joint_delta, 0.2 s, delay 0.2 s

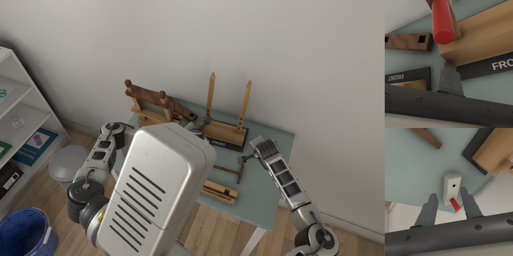R joints 78 23 -81 81 -120 69 -97, 599 -57 93, 46 16 -87, 32 89 34, 42. L joints 65 37 -81 96 -154 86 47, 570 225 41, 60 35 -72, -8 -87 -49, 0. Torso joints 325. Base. Camera 3 -173 1006, 47 36 -80, 59 -81 -1

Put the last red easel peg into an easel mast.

R531491473438507464295500 L500500500499500499500500 B500500500
